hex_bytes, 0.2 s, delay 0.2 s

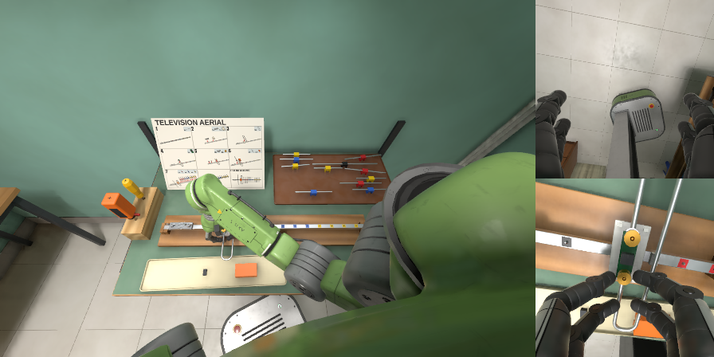R -150 696 254, 2 100 -6, 98 0 22, 18, tips 18 -17 146, 18 17 146, -18 14 145, -18 -14 145. L -484 639 -311, 0 100 0, -15 0 99, 126, tips 18 74 147, 18 -74 147, -18 -74 147, -18 74 147. Base. Head -25 55. Camera 773, 0 82 57, 100 0 0

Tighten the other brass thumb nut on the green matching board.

7FC7FF802800800800EB77FE80C800800800800800800800800800800800800800800800800000800800800800800800800800800800800800800800800800800
